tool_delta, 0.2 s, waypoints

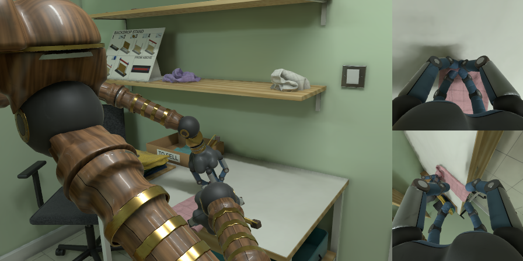R 38 526 902, 1 59 80, -93 29 -21, 59, tips 0 -39 179, 40 0 179, 0 39 179, -39 0 179. L 59 579 1223, 35 91 22, 93 -37 5, 4, tips 0 12 175, 11 3 173, -2 -12 174, -12 0 175. Base. Camera 617, -1 28 96, 100 4 0

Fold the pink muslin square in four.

R500518514504500499504t500499500i500500500m500502500r498500500 L501500500500500500496t500485491i478496485m501524483r525500482 B501501500
